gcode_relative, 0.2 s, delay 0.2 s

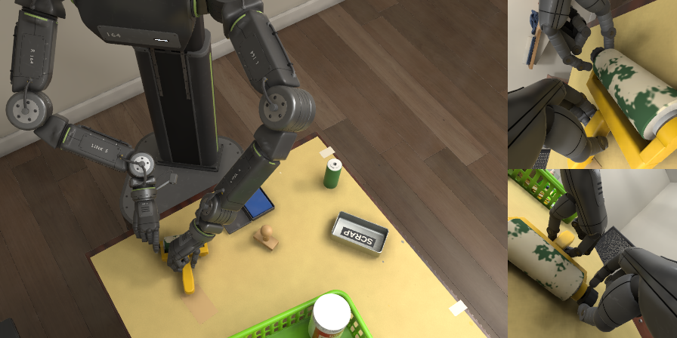R 499 81 775, 40 12 -91, 87 27 42, 13, tips 11 25 103, 12 64 104, 5 38 53, -8 35 47, -18 35 43. L 547 166 773, 37 12 -92, -29 96 0, 16, tips 12 -24 104, 18 -52 105, 4 -53 105, -8 -36 47, -19 -35 43. Base. Camera 1068 397 2107, -52 -6 -85, -14 99 1

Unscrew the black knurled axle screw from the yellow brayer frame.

T1 G91 G1 X-4.3 Y-1.3 Z7.3 A-0.2 B0.1 C0.0 S9.9
T1 M100 (index) 0.0 -1.1 0.0
T2 G91 G1 X0.0 Y0.0 Z0.0 A0.0 B0.0 C0.0 S1.3
